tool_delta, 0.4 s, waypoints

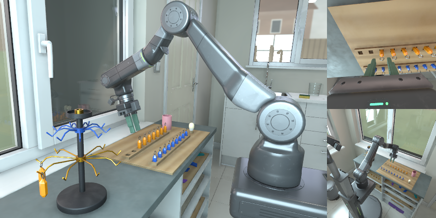R -114 280 944, 31 94 -14, 41 0 91, 32. Base. Camera 381, 1 19 98, 100 -3 0

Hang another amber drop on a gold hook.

R500502550500500501500 B500500500
